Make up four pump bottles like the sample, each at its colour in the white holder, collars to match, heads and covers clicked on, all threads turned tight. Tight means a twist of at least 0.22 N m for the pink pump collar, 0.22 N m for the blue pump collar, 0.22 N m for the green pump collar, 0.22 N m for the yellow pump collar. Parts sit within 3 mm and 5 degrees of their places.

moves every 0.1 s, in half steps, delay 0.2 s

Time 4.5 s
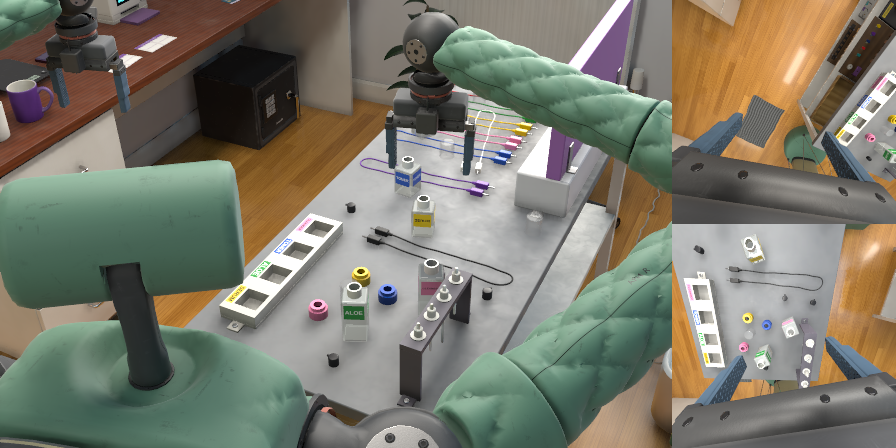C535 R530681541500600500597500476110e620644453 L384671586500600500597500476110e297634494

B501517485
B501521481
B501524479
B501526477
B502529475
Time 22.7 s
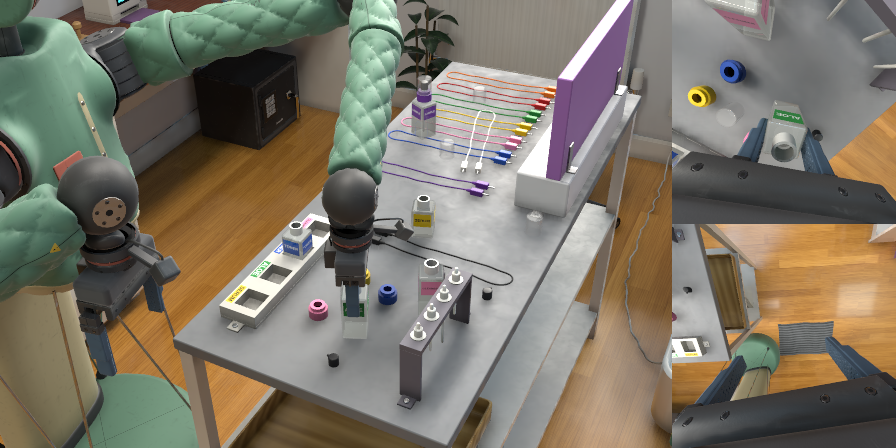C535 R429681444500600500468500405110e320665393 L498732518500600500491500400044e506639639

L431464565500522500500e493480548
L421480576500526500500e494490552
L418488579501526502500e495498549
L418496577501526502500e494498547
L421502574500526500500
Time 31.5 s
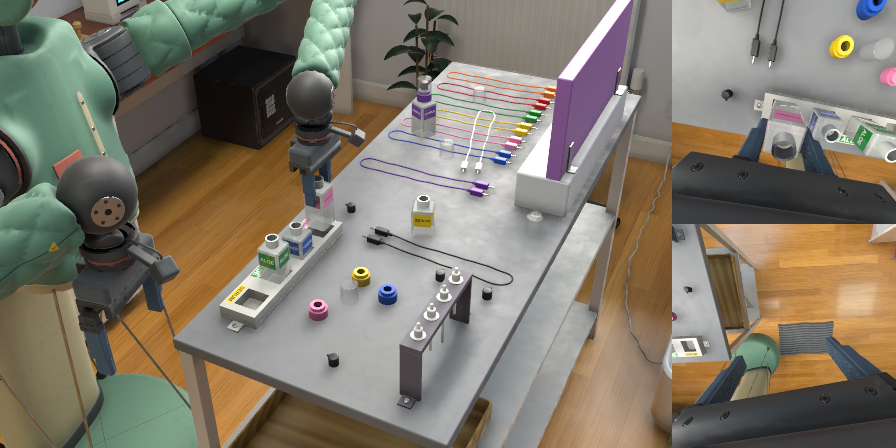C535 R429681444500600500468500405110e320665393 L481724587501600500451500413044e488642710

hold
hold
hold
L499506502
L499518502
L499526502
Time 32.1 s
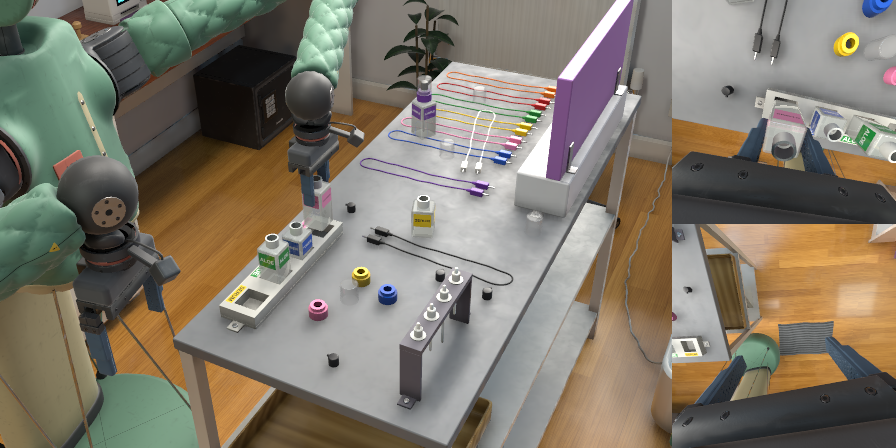C535 R429681444500600500468500405110e320665393 L481724588500600500452500412044e488643711

L501530502
L499528502
L499520502e507506490
L499510502
hold
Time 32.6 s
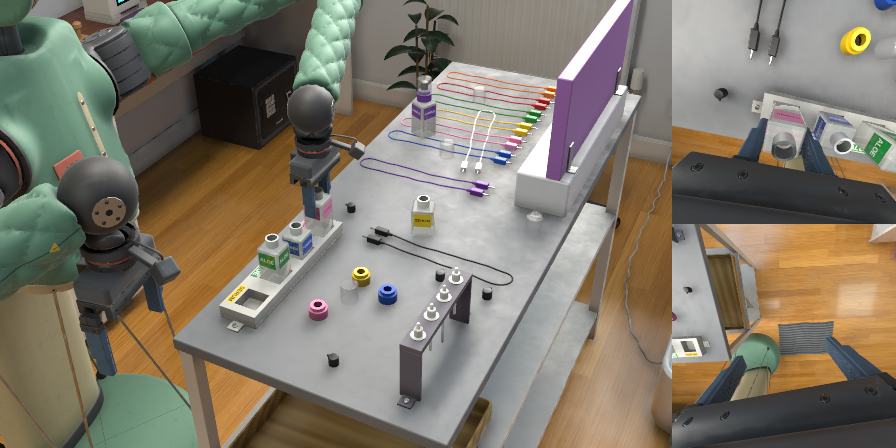C535 R429681444500600500468500405110e320665393 L481732588500600500452500412044e489646710

hold
hold
L499500502500500500515
hold
hold
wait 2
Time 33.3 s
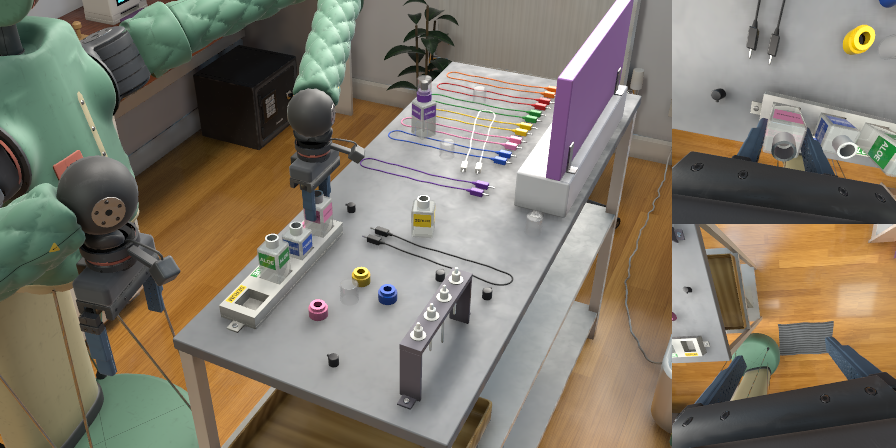C535 R429681444500600500468500405110e320665393 L481733588500600500452500412047e490646709

hold
L498490501
L498480501
L499464502
L499446502
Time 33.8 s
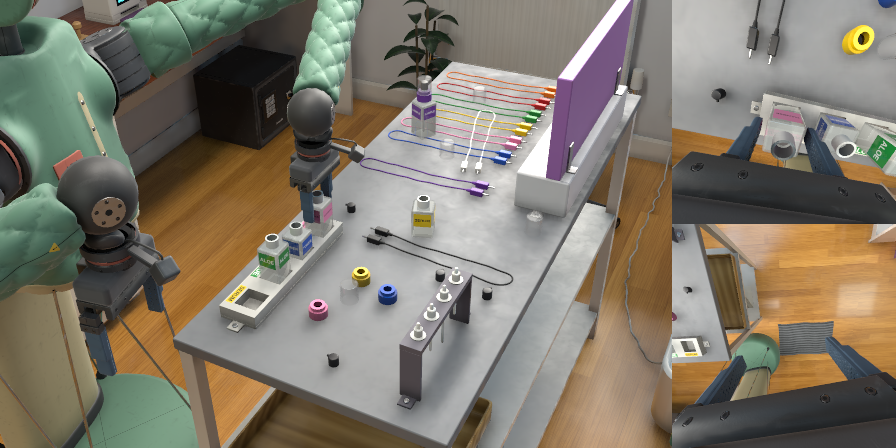C535 R429681444500600500468500405110e320665393 L481732587500600500452500412059e490646709

L509438504499498498503
L531446506500494500500e490478509
L560464508500488500500
L588490509500484500500
L603508511500482500500e507516496
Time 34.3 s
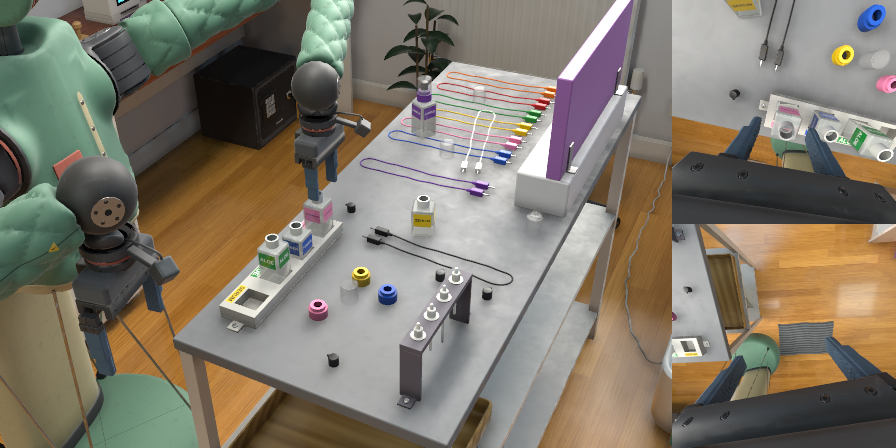C535 R429681444500600500468500405110e320665393 L486719588500600500455500411062e487641712

L607516512500482500500e510514491
L607520512499480498500e513518488
L605522510499480498500e516516483
L594520509499482498500e517514479
L584518510499484498500e517516479
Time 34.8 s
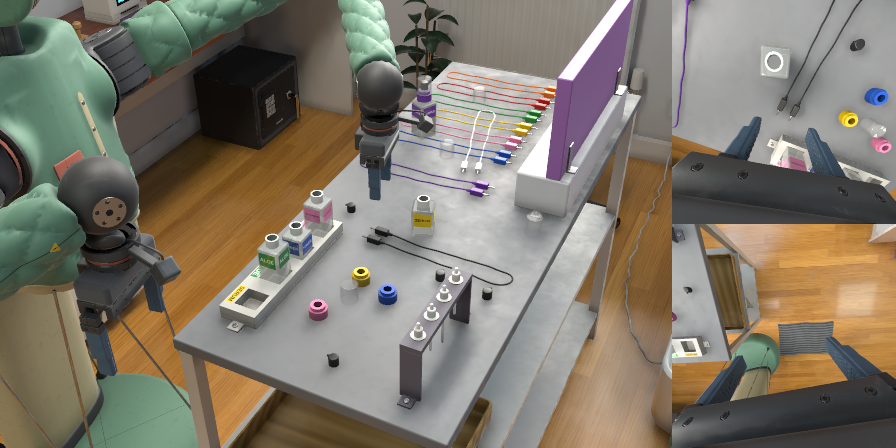C535 R429681444500600500468500405110e320665393 L514722590500600500472500404062e487644712

L563514510499488498500e515512479
L539508506
L519504503500496500500
L507500502500498500500
hold
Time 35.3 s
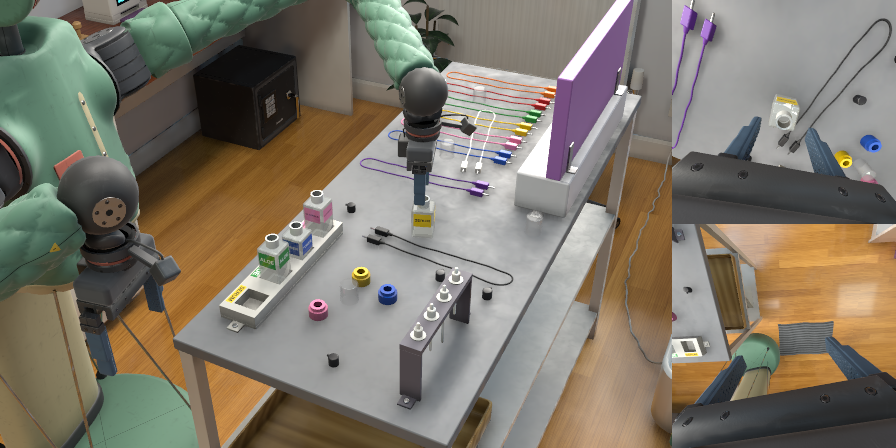C535 R429681444500600500468500405110e320665393 L532727592500600500482500402062e490646709

hold
L499506502
L499516502
L499528502
L499536502
L499540502
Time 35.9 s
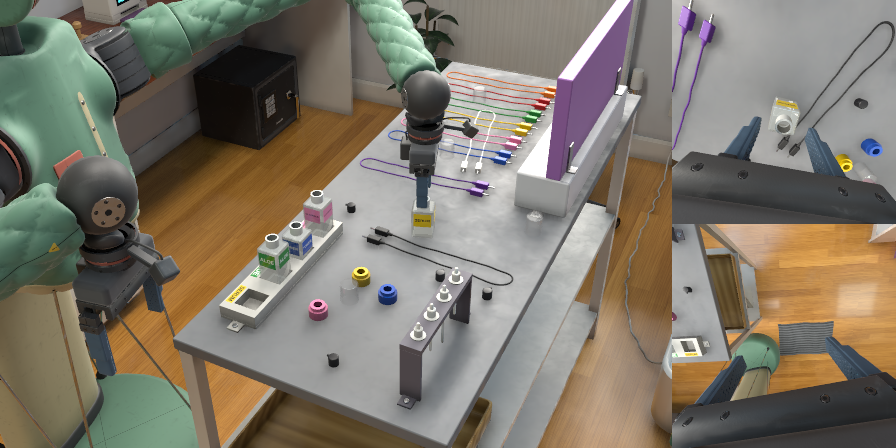C535 R429681444500600500468500405110e320665393 L533729592500600500483500401062e490647708

L499542502e512516484
L499532502
L499518502499500498477
L499508502
hold
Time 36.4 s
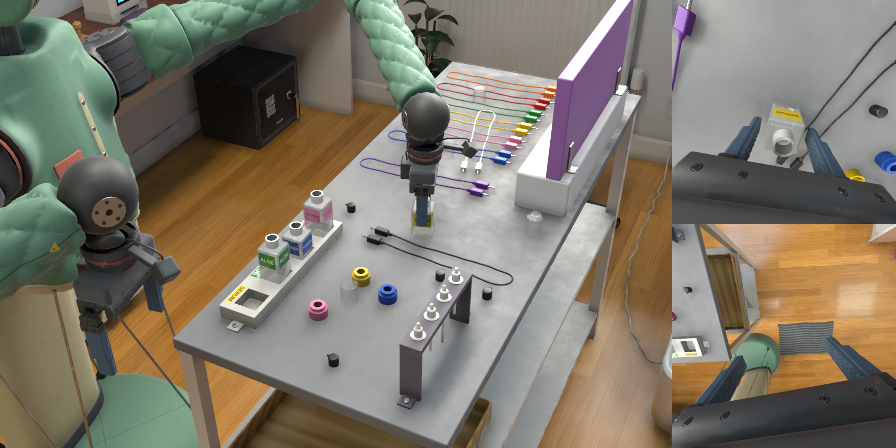C535 R429681444500600500468500405110e320665393 L533739591500600500483500402062e492651707

hold
hold
hold
L499496502500500500494
L499486502
L496470501
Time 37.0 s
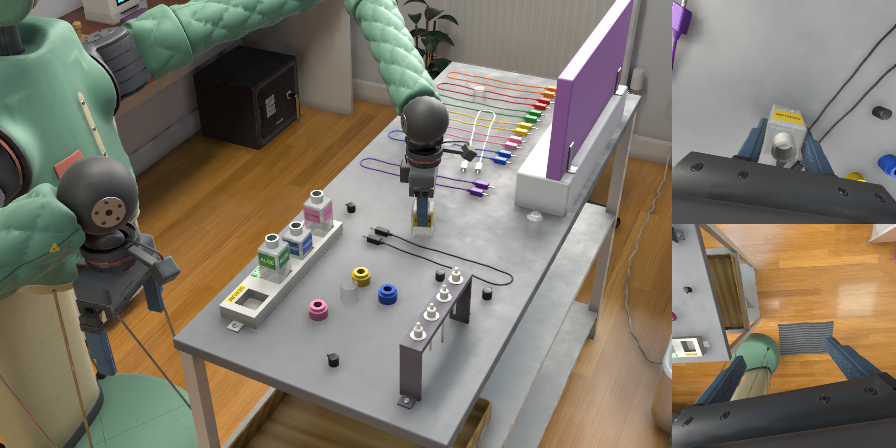C535 R429681444500600500468500405110e320665393 L533741592501600500483500402044e492652707

L483450492500502500500
L468434482500504500500e501470487
L447428465500506500500
L428434449501508502500
L417438442500510500500
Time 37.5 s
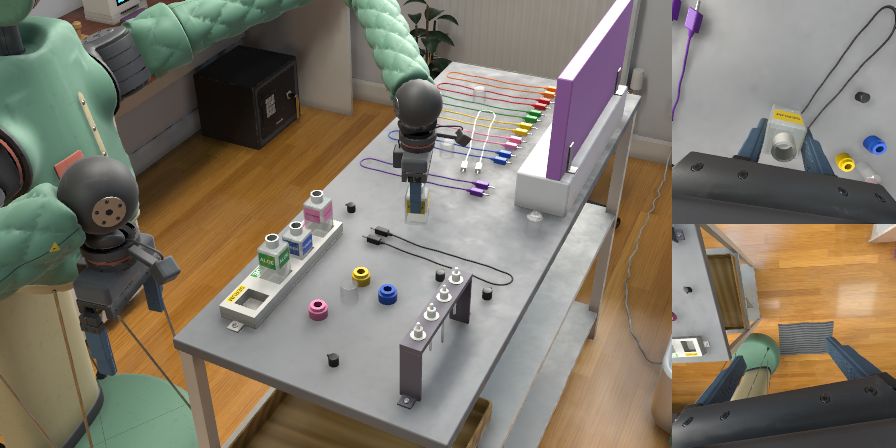C535 R429681444500600500468500405110e320665393 L528729588501600500481500402044e491647707

L416444443498510501500e512466455
L416450444499510502500e513464451
L411452442501510502500e517466441
L411456442500510500500e518470437
L410460438498510501500e517470433
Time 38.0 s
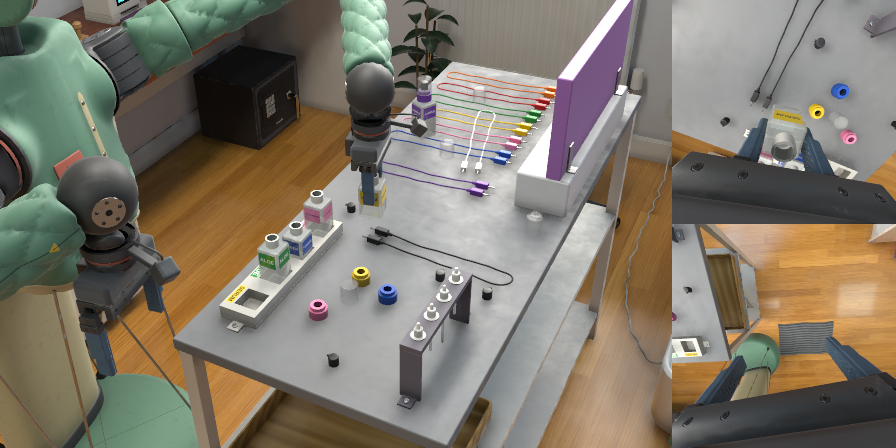C535 R429681444500600500468500405110e320665393 L505714572500600500472500404044e493637697

L410466438498510501500e517472427
L408474438500510500500e517474420
L406482437500510500500e517476412
L404492437499512502500e516482406
L408508438499512502500e517490404
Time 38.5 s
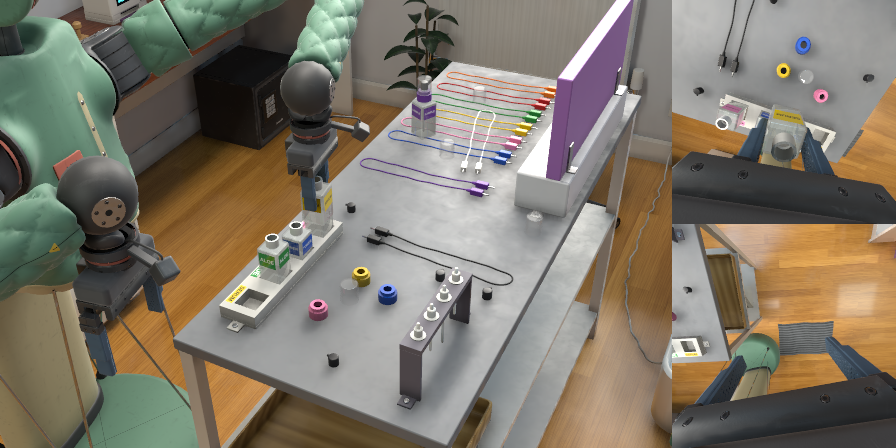C535 R429681444500600500468500405110e320665393 L480705554501600500462501407044e497627679

L411528440500510500500
L423554449500508500500
L436576457498508501500
L460582474e520542430
L478578489498502501500e516542452
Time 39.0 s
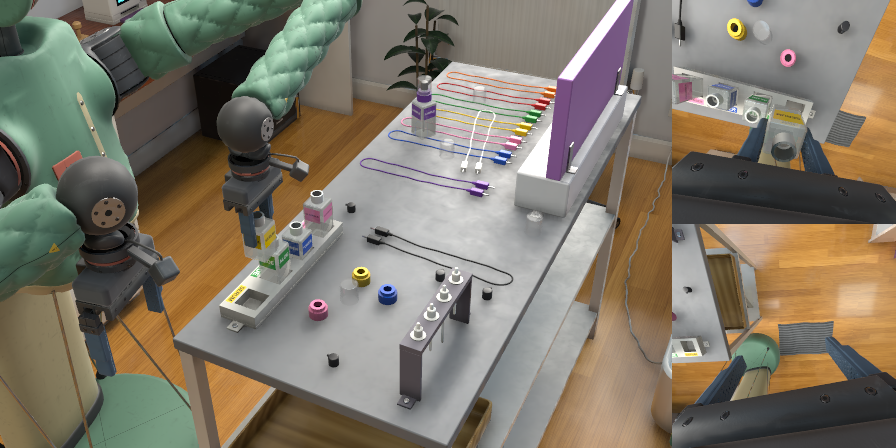C535 R429681444500600500468500405110e321665393 L456714538500600501454501411044e501624653

L489556497e513536472
L492536500
L496512501
L499502502
hold
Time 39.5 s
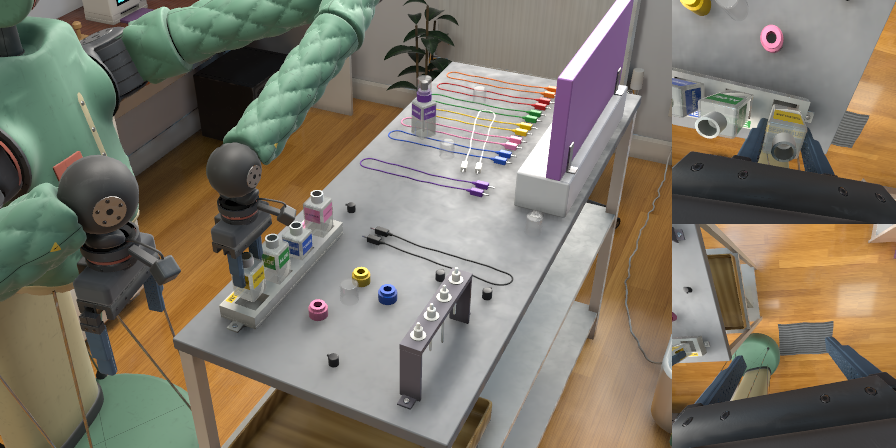C535 R429681444500600500468500405110e321665393 L452730535500600500452500412044e504633642

hold
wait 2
L501506502
L501518502
L501526504
L499528502
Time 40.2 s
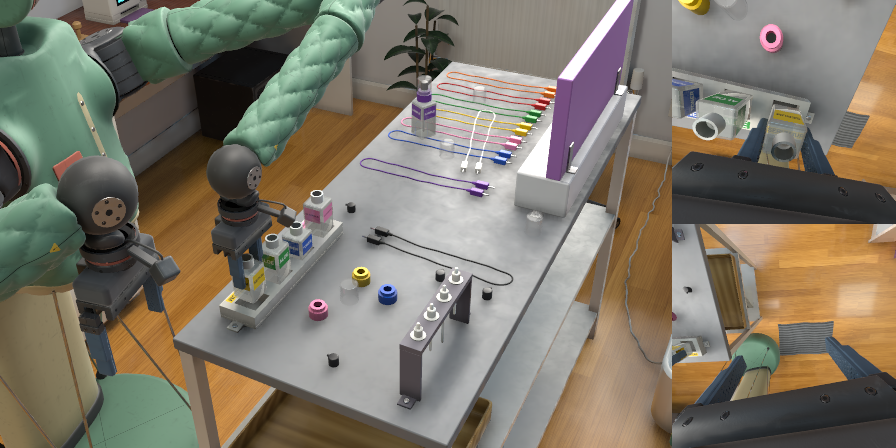C535 R429681444500600500468500405110e321665393 L452731535500600500452500412044e504634641

L499528502
L499522502
L499510502
hold
hold
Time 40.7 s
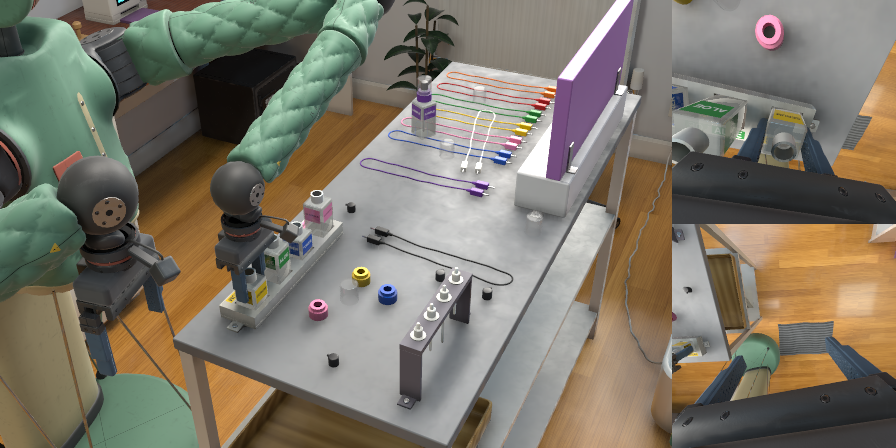C535 R429681444500600500468500405110e321665393 L452739535500600500452500412044e506639640

L499500502500500500515
hold
hold
hold
L499490502
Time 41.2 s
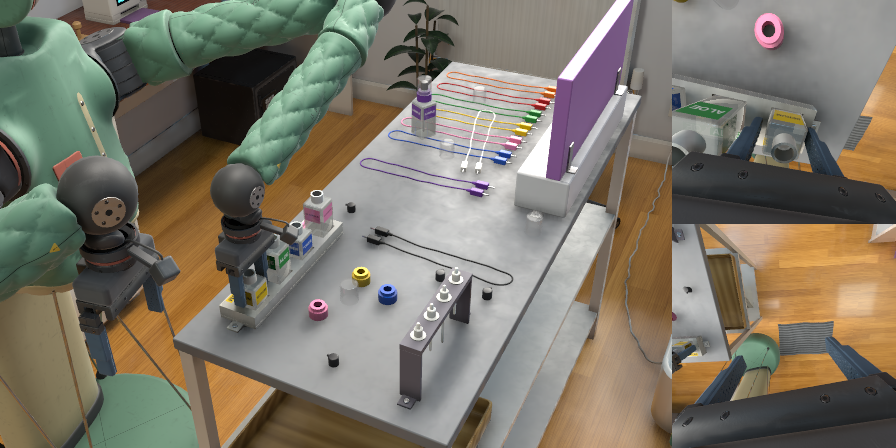C535 R429681444500600500468500405110e321665393 L452740535500600500452500412059e506639639

L499478502e498490501
L499458502e492476502
L499438502
L511430495500500500471
L539434483
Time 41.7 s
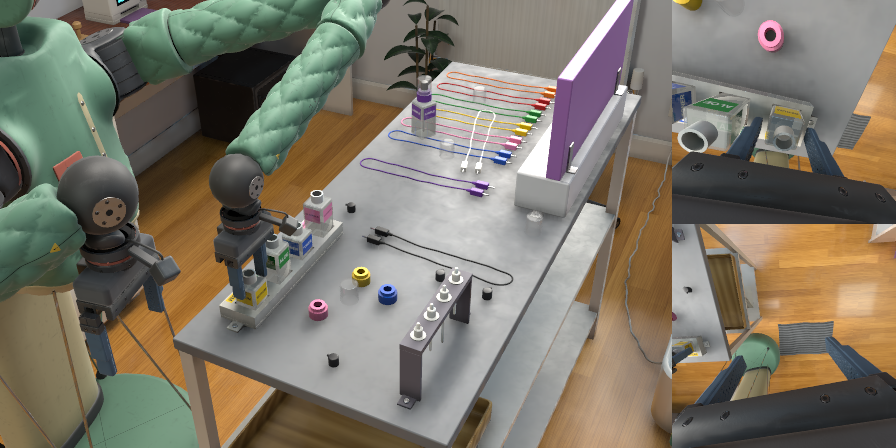C535 R429681444500600500468500405110e321665393 L452733535500600500452500412059e505636640

L568448469
L590460458e500500494
L599470454e501504483
L604474450e504512476
L603478451e507518471
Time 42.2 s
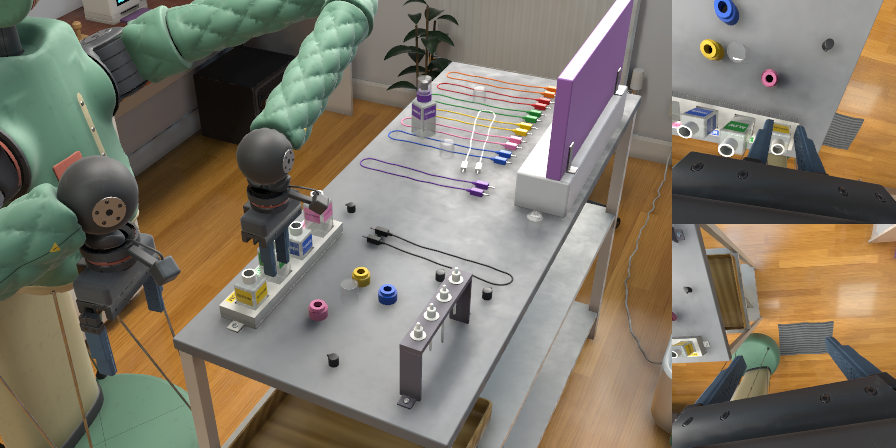C535 R429681444500600500468500405110e321665393 L469719527500600500452500412030e503631644

L603478453e507520465
L605480452e505520459
L605484452e506524453
L604486450e504522447
L603488451e504528441
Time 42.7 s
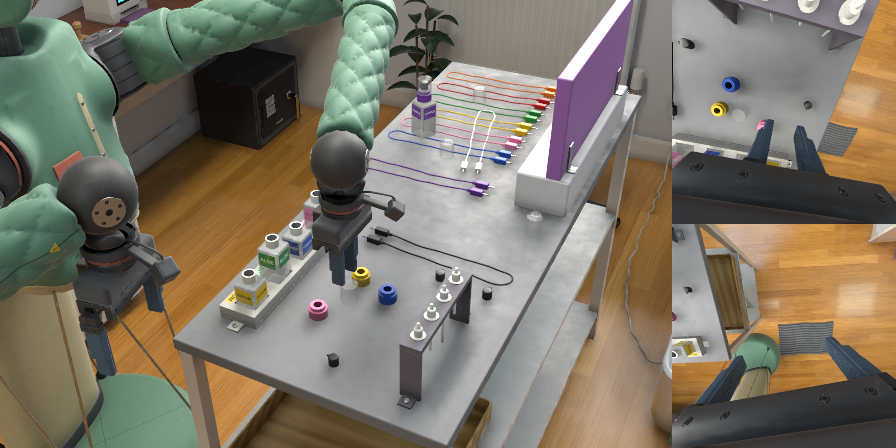C535 R429681444500600500468500405110e321665393 L498714512500600500452500412030e504633638

L595492455e504532439
L586496459e501530437
L569500471e500524446
L541506482
L521506492
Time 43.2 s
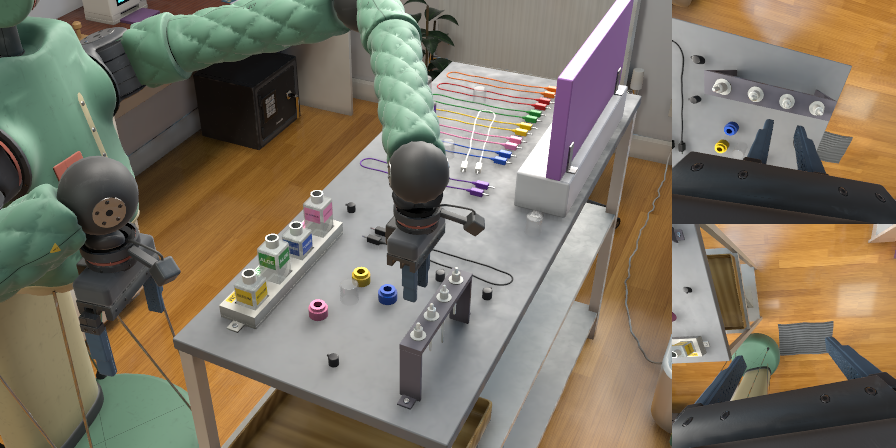C535 R429681444500600500468500405110e321665393 L524712499499600500452500412030e504638625

hold
hold
hold
hold
L499504502
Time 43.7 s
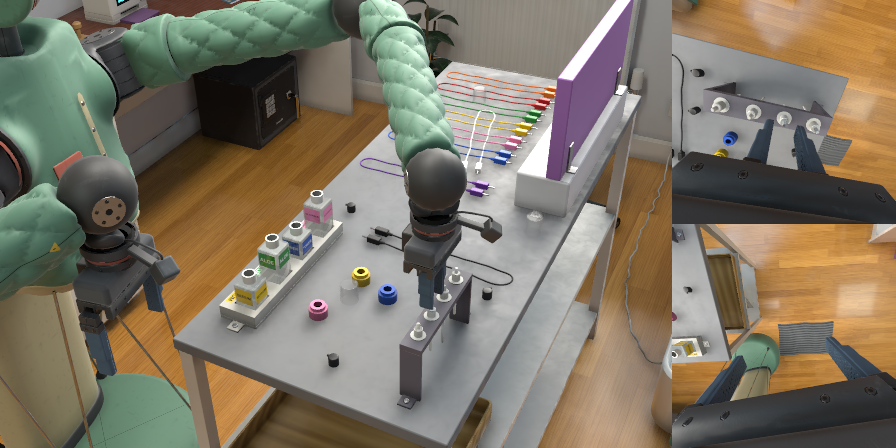C535 R429681444500600500468500405110e321665393 L528713497500600500452500412030e505640621

L499512502
L499522502
L499528502
L499526502
L499516502500500500480
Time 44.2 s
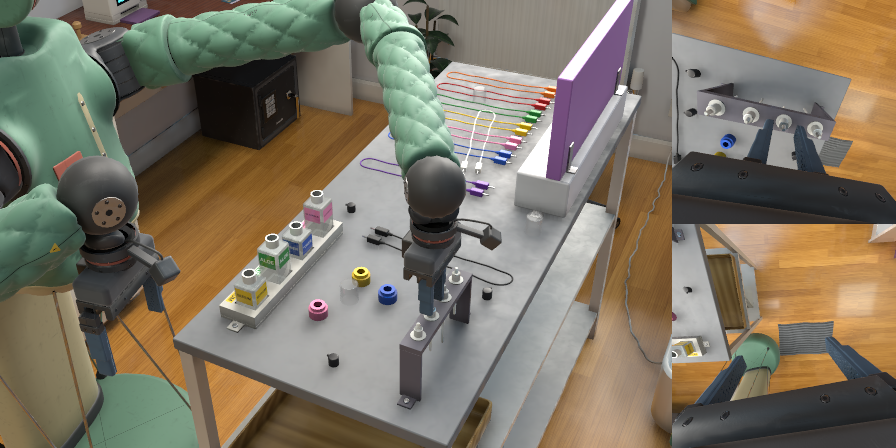C535 R429681444500600500468500405110e321665393 L529718497500600500452500412030e505642621

hold
L499498502
hold
hold
hold
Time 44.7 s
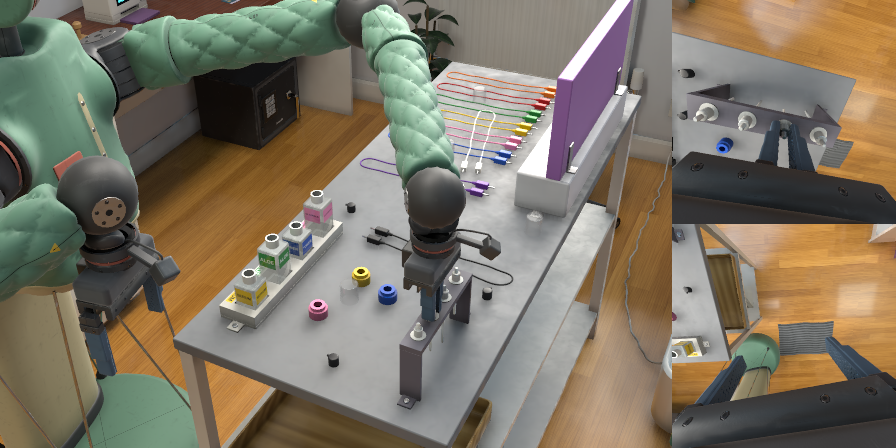C535 R429681444500600500468500405110e320665393 L529721497500600500452500412013e506645621

L499496502500500500496
L499484502e496498487
L499470502e496492485
L497450503e494486487
L497434503e492480488
L499422502e492478486
L493424504e491476490
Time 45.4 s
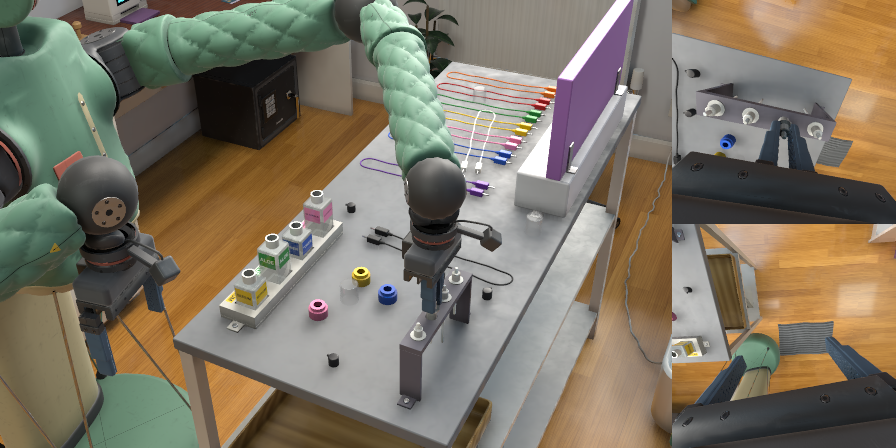C535 R429681444500600500468500405110e320665393 L529715497500600500452500412013e505641621

L464442518e494476508
L433460535e497478526
L411480547e498482538
L400492551e499486540
L394502552e500490537
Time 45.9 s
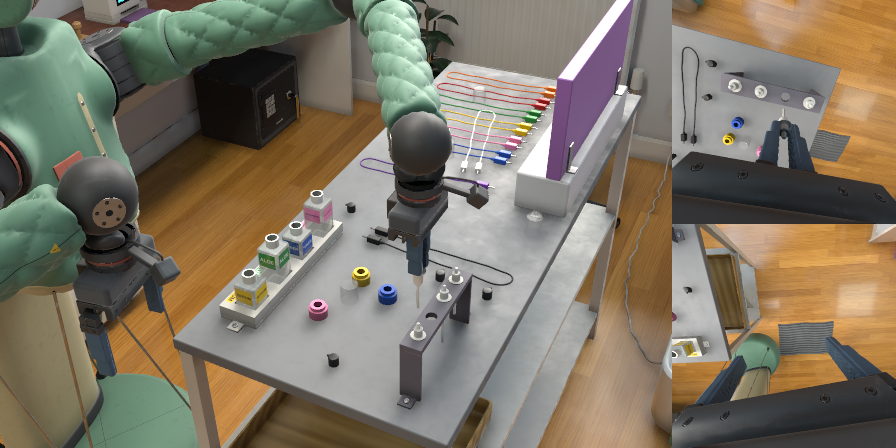C535 R429681444500600500468500405110e321664393 L521699501501600500452500412013e503631626

L394504552e499492534
L396506552e498494530
L394508552e497492528
L394508552e498492523
L394510552e499494517
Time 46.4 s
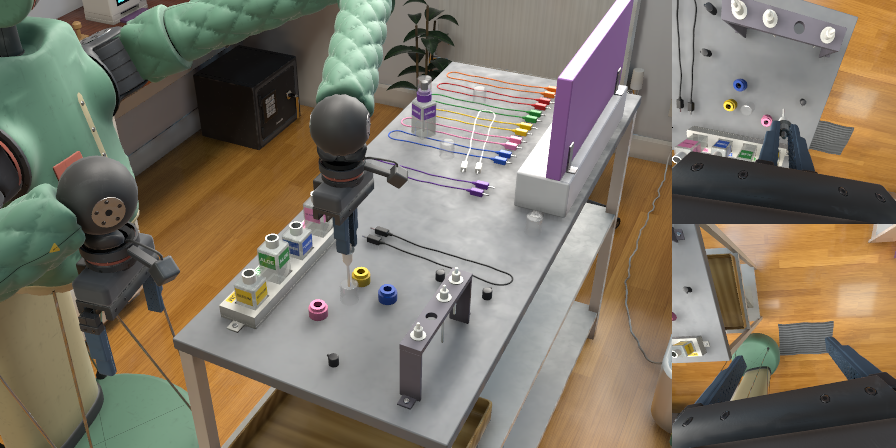C535 R429681444500600500468500405110e320665393 L493699514501600500452500412013e501626640

L396512552e497494513
L400512551e496494509
L409510546e497496505
L422508540e498498501
L443504528e501500496
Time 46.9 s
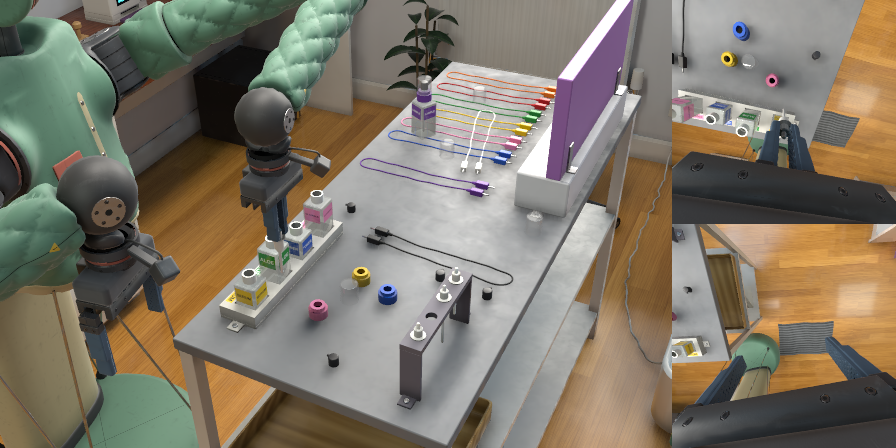C535 R429681444500600500468500405110e321665393 L465703528501600500452500412013e499621647

L466502518e503502495
L486500508
hold
L499498502
hold
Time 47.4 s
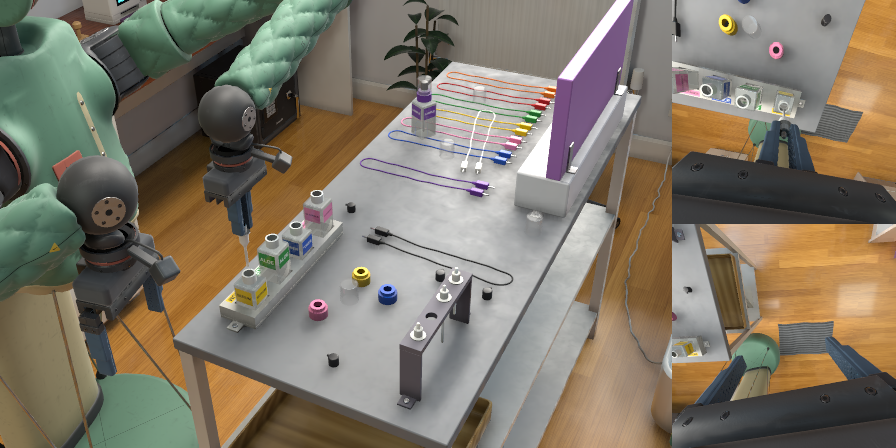C535 R429681444500600500468500405110e321664393 L452704535500600500452500412013e499619648

hold
L499508502
L499522504
L499544504
L499560502
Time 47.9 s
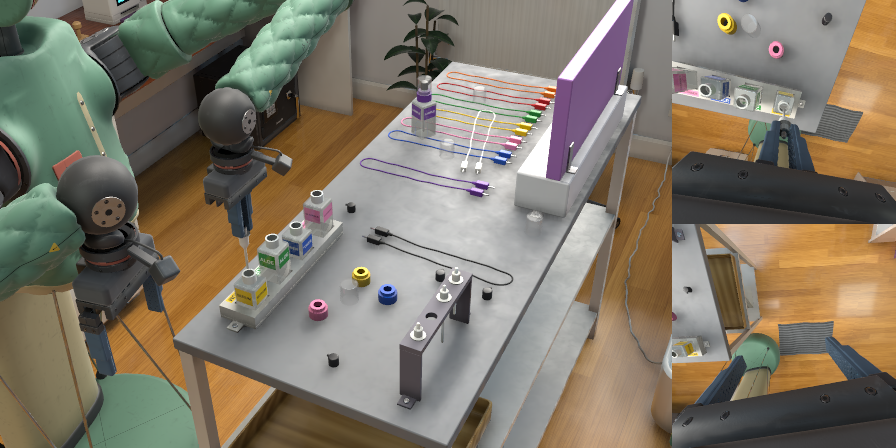C535 R429681444500600500468500405110e321664393 L452706535500600500452500412013e499620648

L499558502e513532478
L499546502
L497538503
L497532503
L499526502
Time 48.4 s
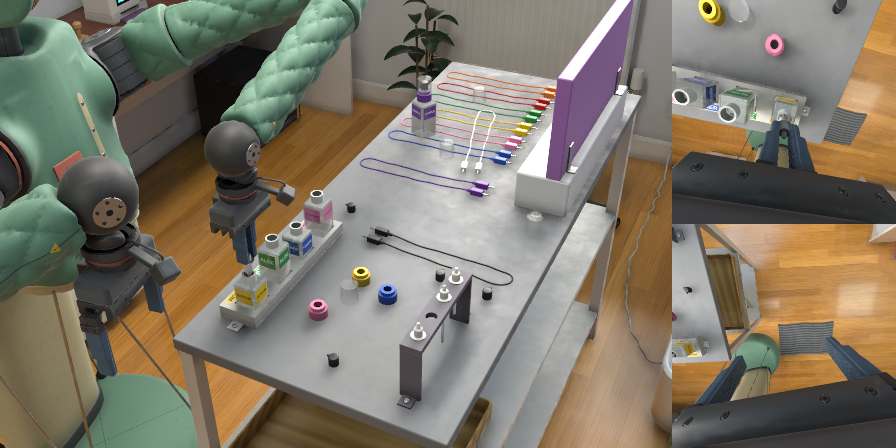C535 R429681444500600500468500405110e321665393 L452721535500600500452500412013e502627644

L499520502
L499510502
hold
hold
L501498502500500500516
